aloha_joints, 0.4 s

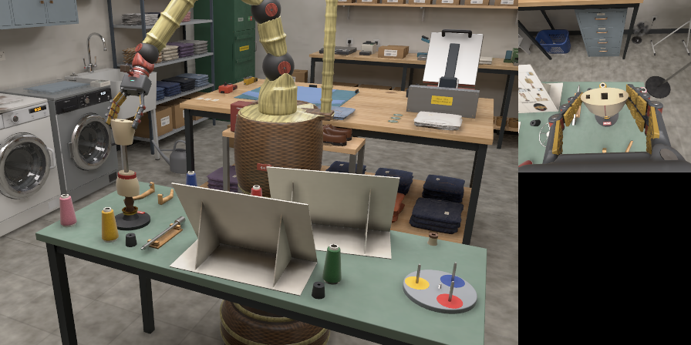R joints 50 14 24 104 75 30 68, 544 -403 376, 64 -3 -77, -5 -100 -1, 88. Torso joints 371. Base. Camera 1934 559 805, -89 -30 -35, -32 95 1
[0.869, 0.251, 0.411, 1.811, 1.302, 0.516, 1.189, 0.67, 0.371, 0.000, 0.000, 0.000]

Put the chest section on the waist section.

[0.869, 0.281, 0.485, 1.771, 1.412, 0.502, 1.063, 0.59, 0.371, 0.000, 0.000, 0.000]
